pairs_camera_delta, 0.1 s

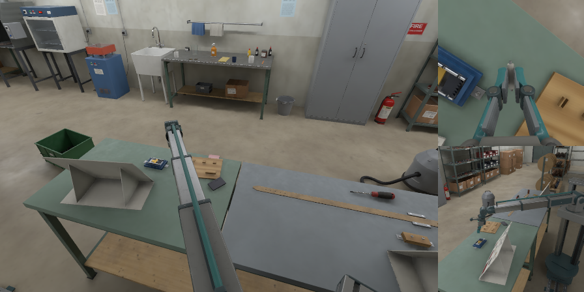R -271 37 1332, -9 61 79, 93 -23 28, 8. Base. Camera 1716, 0 -81 -58

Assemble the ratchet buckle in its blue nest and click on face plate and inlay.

position x=-72 y=+5 z=-20 rotation rx=+2.5 ry=+13.9 rz=+12.4 grip=-1 | base forward=+0 left=+0 turn_left=+0.0
